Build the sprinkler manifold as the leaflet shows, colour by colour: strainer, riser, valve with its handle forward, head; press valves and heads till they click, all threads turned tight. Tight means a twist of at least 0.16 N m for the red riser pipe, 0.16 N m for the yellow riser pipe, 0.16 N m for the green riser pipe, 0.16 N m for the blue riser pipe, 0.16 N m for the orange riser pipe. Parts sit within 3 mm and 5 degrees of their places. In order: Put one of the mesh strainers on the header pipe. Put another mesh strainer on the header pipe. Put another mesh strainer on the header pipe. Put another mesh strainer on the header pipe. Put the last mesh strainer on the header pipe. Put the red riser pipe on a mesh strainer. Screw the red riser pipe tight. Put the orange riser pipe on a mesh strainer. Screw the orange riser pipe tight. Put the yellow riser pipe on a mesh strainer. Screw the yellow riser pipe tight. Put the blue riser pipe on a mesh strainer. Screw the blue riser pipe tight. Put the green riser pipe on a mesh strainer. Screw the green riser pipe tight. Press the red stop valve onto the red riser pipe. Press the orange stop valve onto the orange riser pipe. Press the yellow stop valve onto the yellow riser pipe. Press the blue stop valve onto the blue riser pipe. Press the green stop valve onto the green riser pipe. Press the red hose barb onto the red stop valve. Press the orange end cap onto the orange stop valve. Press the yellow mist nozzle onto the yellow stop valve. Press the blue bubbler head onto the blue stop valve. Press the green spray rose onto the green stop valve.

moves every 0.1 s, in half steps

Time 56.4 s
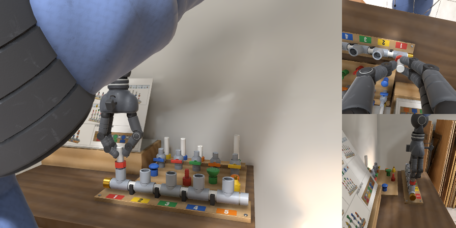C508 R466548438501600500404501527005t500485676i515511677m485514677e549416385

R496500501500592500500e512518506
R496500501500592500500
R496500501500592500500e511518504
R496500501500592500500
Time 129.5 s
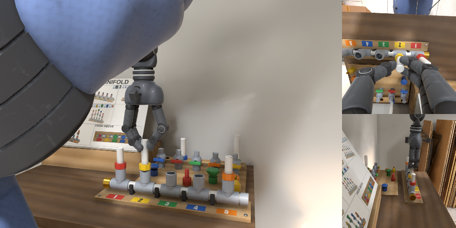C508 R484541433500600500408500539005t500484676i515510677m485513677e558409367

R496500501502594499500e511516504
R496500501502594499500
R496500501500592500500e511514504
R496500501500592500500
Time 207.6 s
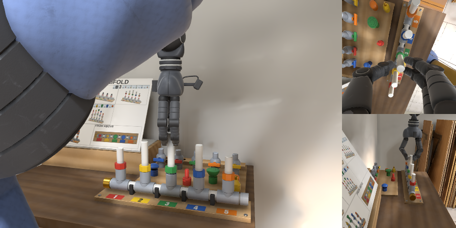C508 R502535429500600500498500400022t500477677i515522678m485522678e568409350

R494498499502406499500e495492496
R494498499500406500500
R495496496500406500500e492490496
R496498498500406500500
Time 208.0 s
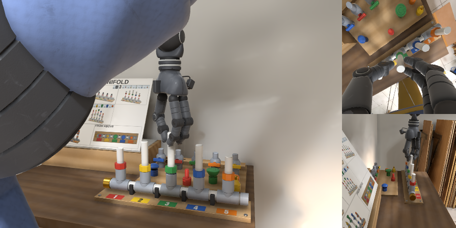C508 R502535428500600500565500424022t500477677i515522678m485522678e565406349

R496498498500406500500
R496498498500404500500e494490495
R498496497502404499500
R496496495502406499500
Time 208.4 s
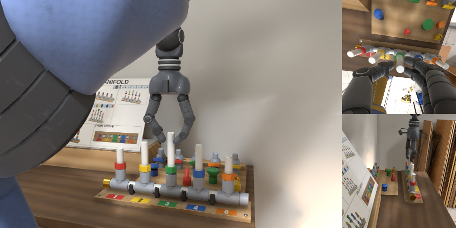C508 R502535428500600500599500487022t500477677i515522678m485522678e563404349

R496498495500406500500e492490496
R498498497499414498500
R497498500499450498500
hold
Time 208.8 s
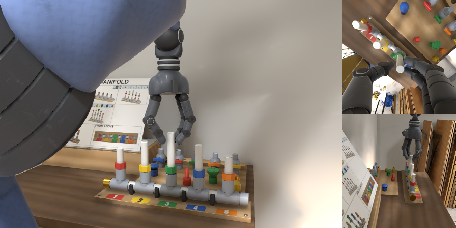C508 R501535428500600499593500536022t500477677i515522678m485522678e561401348

R497498500
R496498498500500500500
Rt500505500i500495500m500496500
R497496500500502500500
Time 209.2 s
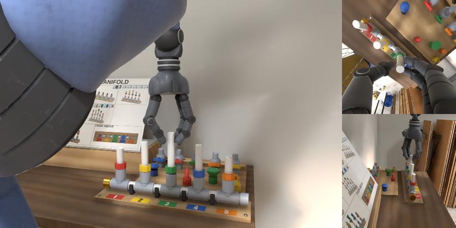C508 R501535427500600499593500536018t500479677i515519678m485520678e561401348

Rt500505500i500495500m500496500
R497498500500502500500t500505500i500495500m500496500
R497498500500504500500t500505500i500495500m500496500
Rt500499500i500495500m500500501
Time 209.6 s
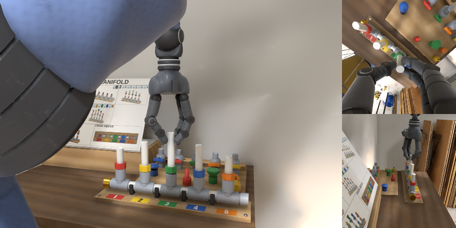C508 R501535428500600499594500534010t500483677i515514678m485517678e562402348

R497498500500502500500i500498500m500501500
R497500500500502500500t500509497i500495498m500494498
R497498500502512499500t500517494i500491496m500488496
R497498500502546499500i500490496m500489496
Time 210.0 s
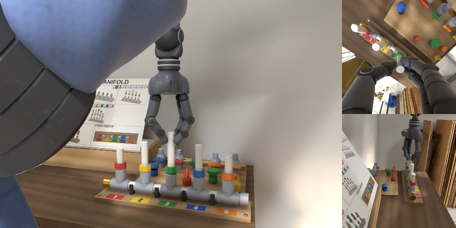C508 R501535428500600500597500525006t500485677i515512678m485516678e562402348

R498498501500580500500t500516493i500489495m500488495e511512502
R498498501500594500500t500517492i500488494m500487494
R498498501500596500500t500519491i500487494m500485494e513514500
R498496501500596500500
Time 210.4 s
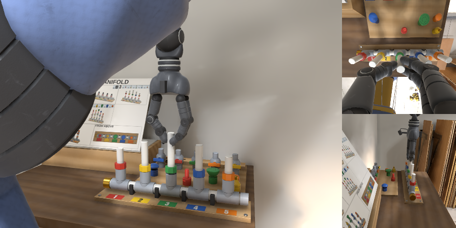C508 R502536428500600500590500456005t500485676i515511677m485515678e564404349

R498496501500596500500
R498496501502596499500e514516502
R499496498502596499500e510510500
R499496498500594500500
